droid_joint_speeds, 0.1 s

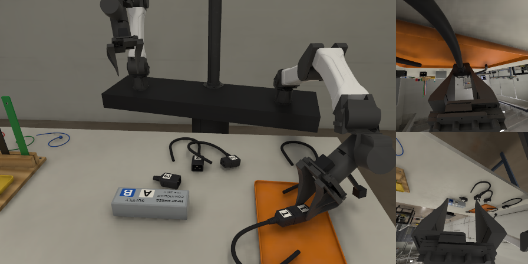R joints 13 -23 117 55 78 -18, 301 -222 215, 44 31 -84, -57 82 1, 62. L joints -16 65 44 50 44 -60, 635 365 40, 45 -62 -64, 80 59 -2, 34. Camera 1193 266 539, -84 -23 -49, -26 97 -1

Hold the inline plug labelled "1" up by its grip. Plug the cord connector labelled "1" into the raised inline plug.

[0.00, 0.00, 0.00, 0.00, 0.00, 0.00, 0.17, 0.03, 0.13, -0.07, 0.03, 0.05, -0.01, 0.68]
